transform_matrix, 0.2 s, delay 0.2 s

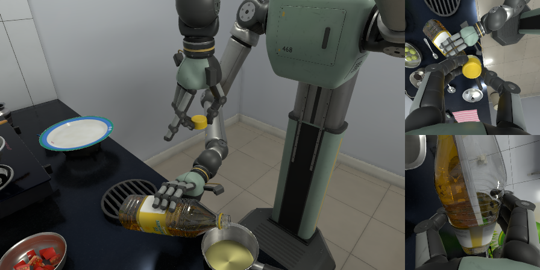R 695 -5 121, 94 33 -5, 10 -14 99, 68, tips 0 -44 144, 23 41 146, 0 42 146, -23 42 147. L 592 2 352, -3 -2 -100, -96 27 3, 27, tips 0 21 144, 23 -16 146, 0 -23 146, -23 -87 141. Camera 954 376 625, -60 -61 -51, -71 70 -1
right matrix: -0.319 0.101 0.942 0.695 0.934 -0.135 0.331 -0.005 0.161 0.986 -0.051 0.121; gripper: 0.068; thumb: 0.000 -0.044 0.144; index: 0.023 0.041 0.146; middle: 0.000 0.042 0.146; ring: -0.023 0.042 0.147
left matrix: -0.273 -0.961 -0.033 0.592 -0.962 0.274 -0.022 0.002 0.030 0.026 -0.999 0.352; gripper: 0.027; thumb: 0.000 0.021 0.144; index: 0.023 -0.016 0.146; middle: 0.000 -0.023 0.146; ring: -0.023 -0.087 0.141

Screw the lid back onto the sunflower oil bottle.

right matrix: -0.320 0.099 0.942 0.695 0.935 -0.129 0.331 -0.005 0.155 0.987 -0.051 0.123; gripper: 0.054; thumb: 0.000 0.000 0.130; index: 0.023 0.017 0.142; middle: 0.000 0.018 0.142; ring: -0.023 0.018 0.143
left matrix: -0.273 -0.961 -0.033 0.591 -0.962 0.274 -0.022 0.002 0.030 0.025 -0.999 0.352; gripper: 0.012; thumb: 0.000 -0.012 0.127; index: 0.023 0.009 0.133; middle: 0.000 0.010 0.129; ring: -0.023 -0.088 0.141
